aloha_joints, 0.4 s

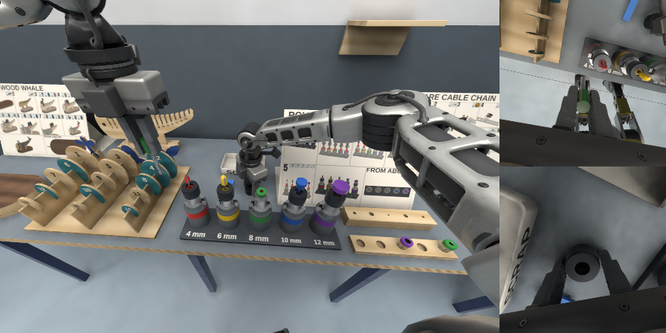R joints 91 21 -112 78 -85 68 -54, 504 -102 19, 1 0 -100, -94 -34 -1, 45. L joints 114 33 -90 100 -68 99 -127, 410 112 287, 0 0 -100, -27 -96 0, 15. Torso joints 432. Base. Camera 122 -18 463, 73 -16 -66, -21 -98 0
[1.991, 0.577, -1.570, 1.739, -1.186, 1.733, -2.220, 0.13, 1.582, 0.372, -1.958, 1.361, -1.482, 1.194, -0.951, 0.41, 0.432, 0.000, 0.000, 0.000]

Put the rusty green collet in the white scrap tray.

[1.992, 0.577, -1.570, 1.740, -1.186, 1.734, -2.220, 0.00, 1.595, 0.378, -1.953, 1.375, -1.477, 1.205, -0.945, 0.50, 0.432, 0.000, 0.000, 0.000]
